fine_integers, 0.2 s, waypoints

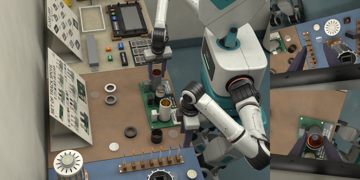R 348 -131 104, 0 0 -100, -99 -14 0, 54. L 311 370 267, 0 0 -100, 0 100 0, 55. Base. Camera 571 1162 1422, -6 -67 -74, -100 9 0
34822,-13092,10448,-23683,20641,18,5357,31071,37008,26674,32,31378,-57,5484,0,0,0

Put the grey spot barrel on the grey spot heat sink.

34819,-13086,10447,-23699,20620,7,6857,31067,37009,26682,32,31379,-58,5484,-4,0,0
